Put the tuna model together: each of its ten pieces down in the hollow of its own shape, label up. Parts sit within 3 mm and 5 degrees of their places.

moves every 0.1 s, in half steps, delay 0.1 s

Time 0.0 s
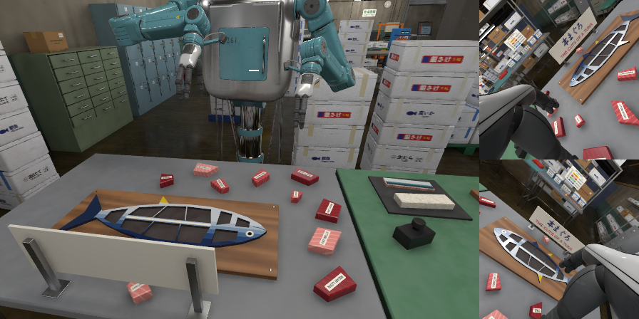C528 R463543445500600500471500404096t515488623i521606624m504606625e400500492 L548565440500600500529500596096t515512623i521394624m504394625e603547509

hold
R488500494 L491502492500498500500
R471500485 L480506480500496500500
R448500472 L460510465500494500500
R427500461 L446514450500490500500
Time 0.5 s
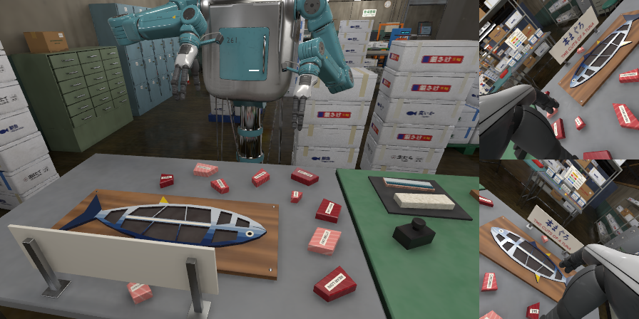C528 R459543442500600500471500404096t515488623i521606624m504606625e399499494 L545566437500600500527500596096t515512623i521394624m504394625e601548506

R411500453 L431518437500488500500
R401500447 L421520427500486500500
R405500449 L416520421500484500500
R416498454e478484527 L415522419498484501500
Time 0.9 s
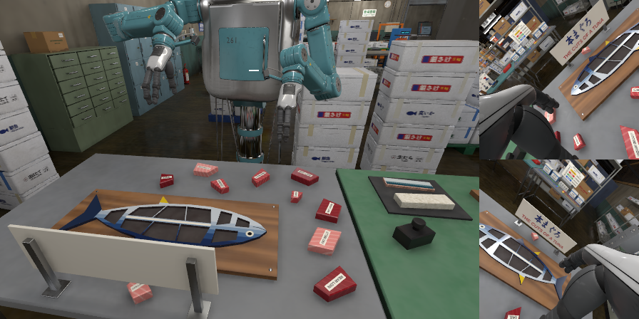C528 R440543432500600501471501404096t515488623i521606624m504606625e391497502 L530570423500600501518499598096t515512623i521394624m504394625e585552494

R432500464e485486517 L413522420498484501500e430484425
R449500474 L414522422497484500500e450468410
R469500483 L417522422497486500500e457456405
R485498491 L421522424498486501500e450450415
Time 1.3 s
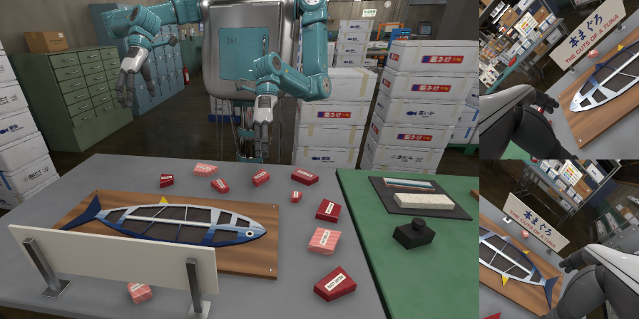C528 R427543425500600500471500404096t515488623i521606624m504606625e387495506 L512575407501600501506499600096t515512623i521394624m504394625e569549478

L432518431500486503500e438454439
L440516442500488503500e432462461
L450514455498490501500e439468474
R501502502 L462512464498492501500
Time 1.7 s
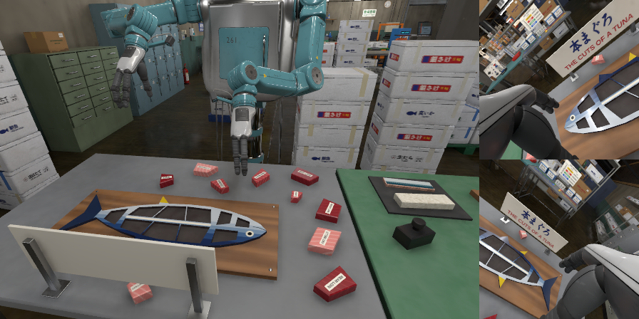C528 R426543425500600500471500404096t515488623i521606624m504606625e387494506 L498579393501600501497499600096t515512623i521394624m504394625e556539464

L476506476
L490502490
hold
hold
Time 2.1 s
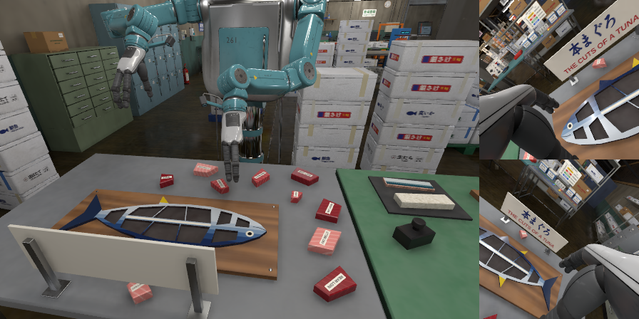C528 R426543425500600500471500404096t515488623i521606624m504606625e387494506 L493580389500600501495499600096t515512623i521394624m504394625e548535461

hold
hold
R500498500
Re499506498 Le500510497
Re499510498 Le500518497
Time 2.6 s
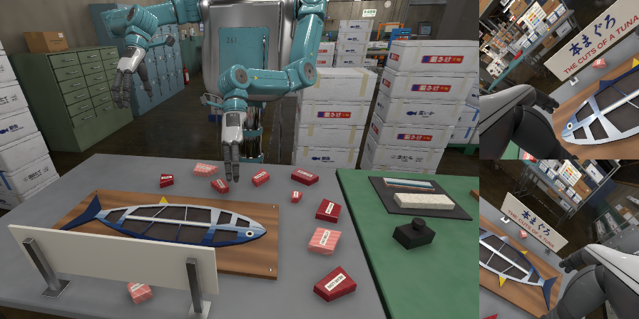C528 R426543425500600500471500404096t515488623i521606624m504606625e387494506 L493580389500600500495500600096t515512623i521394624m504394625e549535461

Re498512497 Le501522494
Re498512497 L499496498e501522494
Re498516497 Le501524492
Re496518495 Le501528492
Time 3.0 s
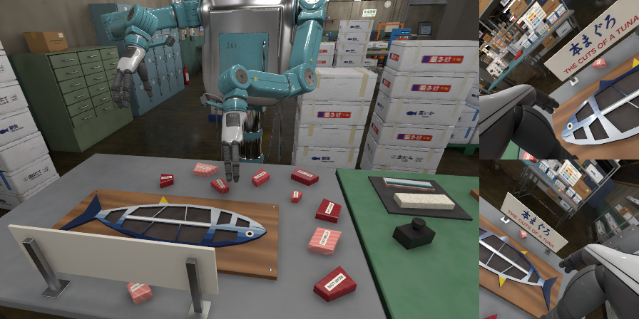C528 R426543425500600500471500404096t515488623i521606624m504606625e387497506 L493579389500600500495500600096t515512623i521394624m504394625e549540460

R500498500e496520495 Le500530490
Re496522495 Le500534490
Re497524492 Le500534487
Re497524492 Le499536486
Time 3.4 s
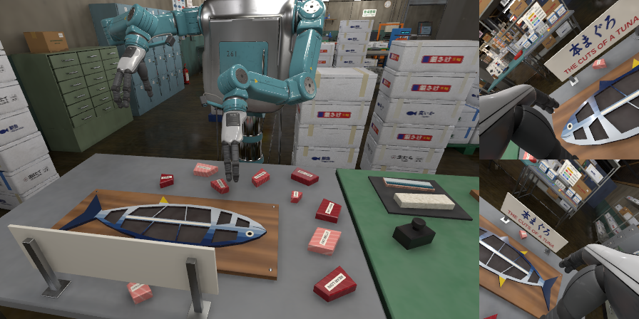C528 R426543425500600500471500404096t515488623i521606624m504606625e386501505 L493579389500600500495500600096t515512623i521394624m504394625e549546458

Re497524492 Le496536485
Re497526492 Le496536485
Re498526491 Le495534484
Re497526490 Le495534484
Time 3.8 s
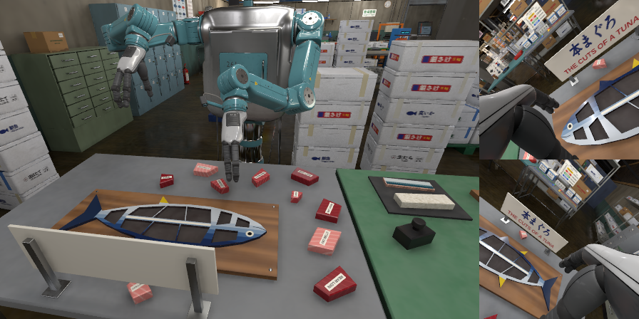C528 R426543425500600500471500404096t515488623i521606624m504606625e385506504 L493579389500600500495500600096t515512623i521394624m504394625e548554455

Re497524490 Le495534484
Re499524488 Le494534482
Re499526488 Le493532481
Re499526488 Le491532482
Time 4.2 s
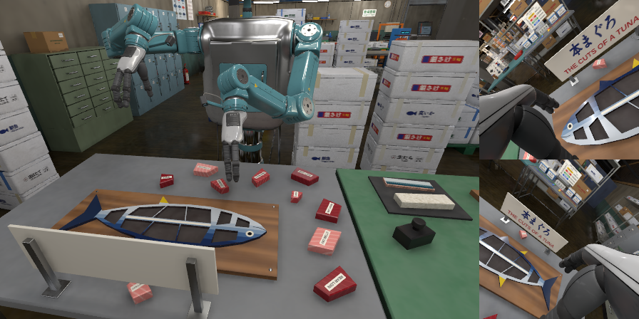C528 R426543425500600500471500404096t515488623i521606624m504606625e384512502 L493579389500600500495500600096t515512623i521394624m504394625e547561451

Re499524488 L500500500e491530482
Re499522488 Le492528483
Re500520490 Le492524483
R500502500e500516490 Le495520486
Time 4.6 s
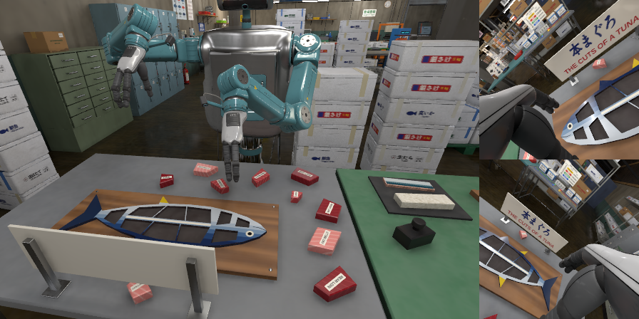C528 R426543425500600500471500404096t515488623i521606624m504606625e384517499 L493579389500600500495500600096t515512623i521394624m504394625e546568448

Re499514493 L500502500e494516489
Re499512493 Le495512491
hold
R502502499e500506497 L500502500e496506495
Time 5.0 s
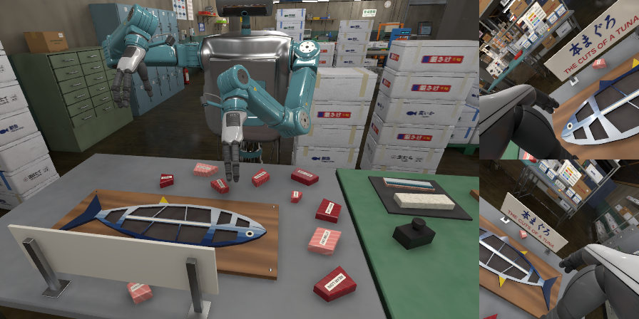C528 R426543425500600500471500404096t515488623i521606624m504606625e384520497 L493580389500600500495500600096t515512623i521394624m504394625e544571445

hold
hold
hold
hold
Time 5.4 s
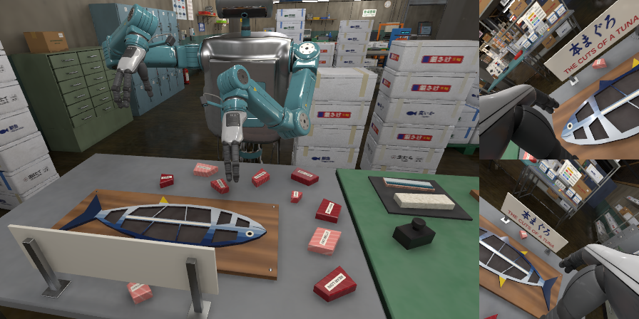C528 R426543425500600500471500404096t515488623i521606624m504606625e384521497 L493580389500600500495500600096t515512623i521394624m504394625e544572444

hold
hold
R500498500 L500498500
Re499508496 Le497508492
Re499514493 Le493516488
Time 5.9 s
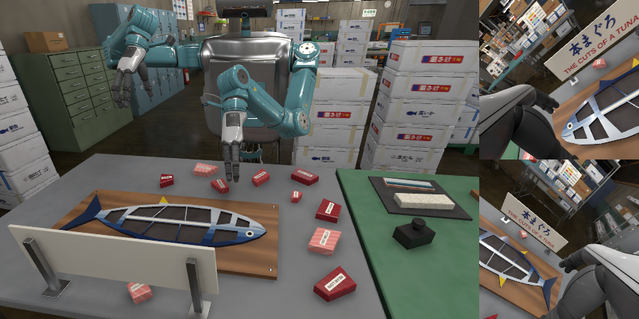C528 R426543425500600500471500404096t515488623i521606624m504606625e384521497 L493579389500600500495500600096t515512623i521394624m504394625e544572444

R499502498e500518490 Le492520483
R499500498e500516490 L499500498e493516485
Re499514493 Le494514489
hold
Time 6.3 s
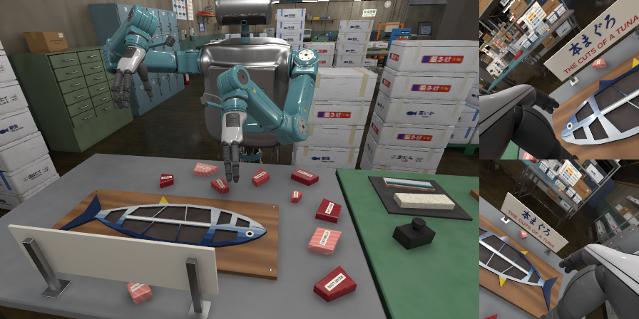C528 R426543425500600500471500404096t515488623i521606624m504606625e384524495 L493580389500600500495500600096t515512623i521394624m504394625e543576442

hold
hold
hold
hold
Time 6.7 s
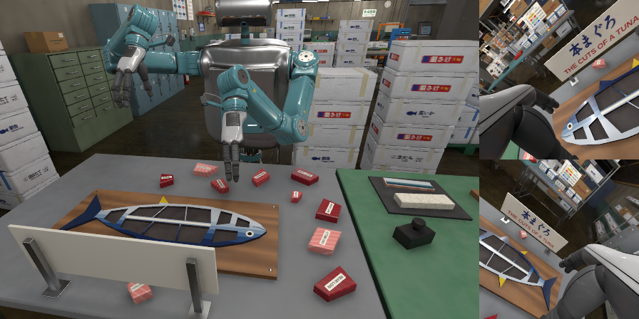C528 R426543425500600500471500404096t515488623i521606624m504606625e384525495 L493579389500600500495500600096t515512623i521394624m504394625e542576441

L496484501498500501500e550450451
L500468500500500500500e564426435
L505450496e547412443
L495430496e524404456
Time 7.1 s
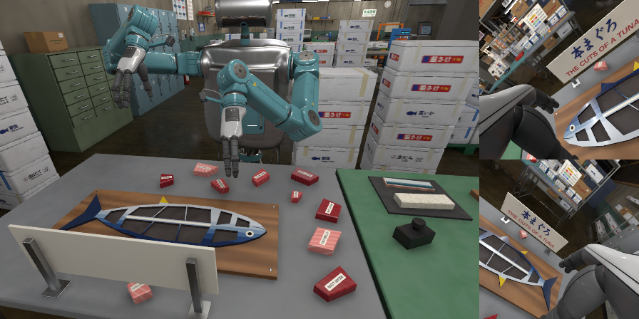C528 R426543425500600500471500404096t515488623i521606624m504606625e384525494 L493575389500600500495500600096t515512623i521394624m504394625e549568434

L483416488e506392465
L468414479e486390475
L454438470500502500500e473404488
L445470464e463426498
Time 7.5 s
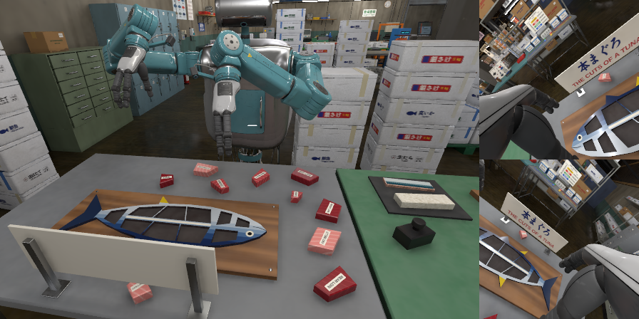C528 R426543425500600500471500404096t515488623i521606624m504606625e384525494 L488558386500600500495500600096t515512623i521394624m504394625e551547426

L446490466e465448507
L458498472500502503500e469462506
L474500482e484478505
hold
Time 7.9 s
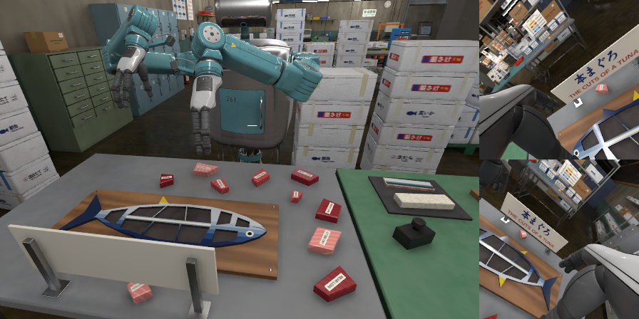C528 R426543425500600500471500404096t515488623i521606624m504606625e384525494 L478556379500600501496499600096t515512623i521394624m504394625e543534427

hold
L500502500
hold
B506501493
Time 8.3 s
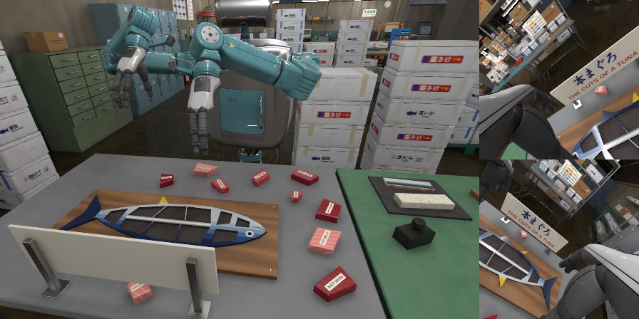C528 R426543425500600500471500404096t515488623i521606624m504606625e384525494 L478556379500600500496500600096t515512623i521394624m504394625e542533427

B517503480
B526504470
B525504472
B514503485
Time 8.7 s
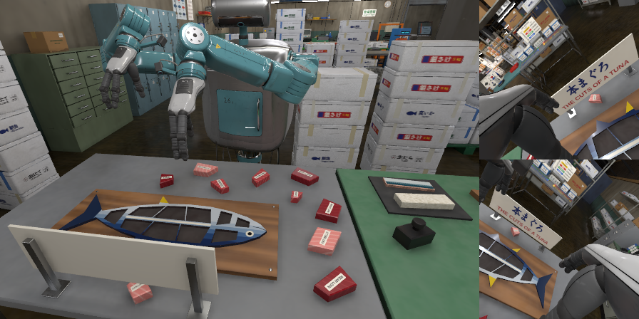C528 R418544422500600500465500406096t515488623i521606624m504606625e381525495 L467557373500600500503500600096t515512623i521394624m504394625e536533419

hold
hold
hold
hold
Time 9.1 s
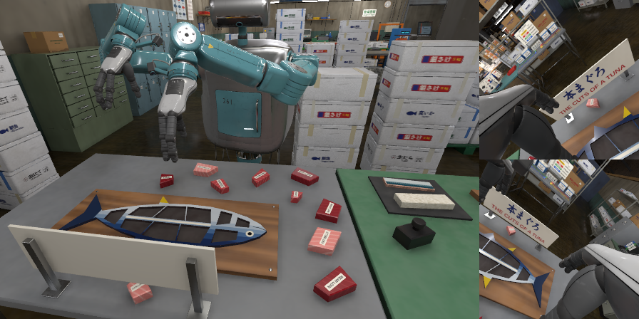C528 R416543422500600500464500407096t515488623i521606624m504606625e380525495 L464556372500600500504500600096t515512623i521394624m504394625e532533415

hold
hold
hold
hold
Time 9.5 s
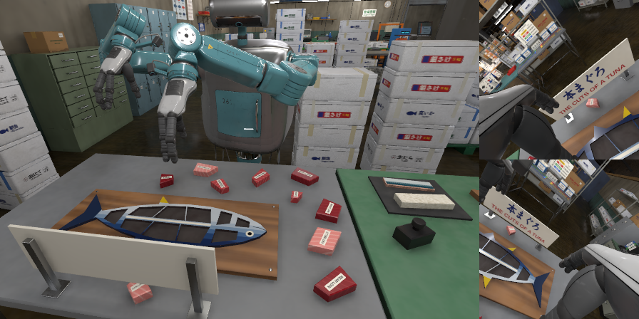C528 R416543422500600500464500407096t515488623i521606624m504606625e380525495 L464556372500600500504500600096t515512623i521394624m504394625e532533415

hold
R500508500e499518493 L500508500e494518499
R499522498e501542484 L499522498e490542497
R498540497e500562477 L498540497e488564494
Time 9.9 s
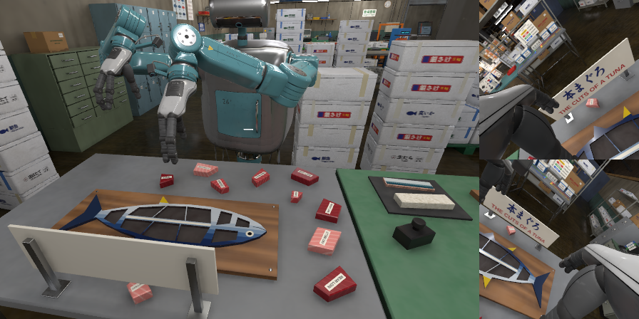C528 R416545422500600500464500407096t515488623i521606624m504606625e380526494 L464558372500600500504500600096t515512623i521394624m504394625e532534415

R499550496502500499500e498570478 L498552497502500499500e487576493
R500556497e498574478 L500556500e488580491
R500552500e497568480 L500552500e490574490
R500548500e497564480 L500548500e490570490
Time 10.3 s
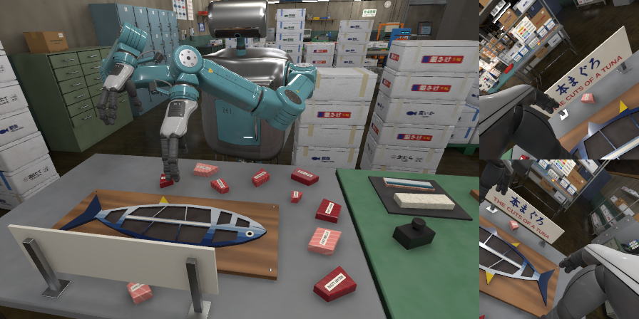C528 R416555421501600501464501407096t515488623i521606624m504606625e380541490 L464569372500600501504499600096t515512623i521394624m504394625e530549413

R500544500e497560480 L500544500e490566490
R500540500e497556480 L500542500e490562490
R500540500e497554480 L500542500e490562490
R500540500e497556480 L500542500e488562491
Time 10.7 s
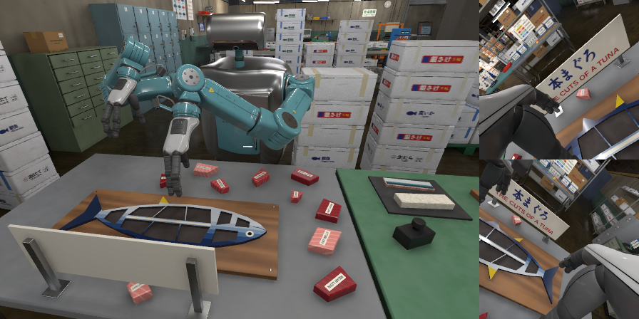C528 R416565421501600501464501407096t515488623i521606624m504606625e379554486 L464578372500600501504499600096t515512623i521394624m504394625e528564411

R500542500e498556478 L500540500e495552486
R501540502e498556478 L500536503e506536478
R502532503e499548476 L501528502e512522473
R502518503498500501500e498530481 L501518502500500500500e510512477
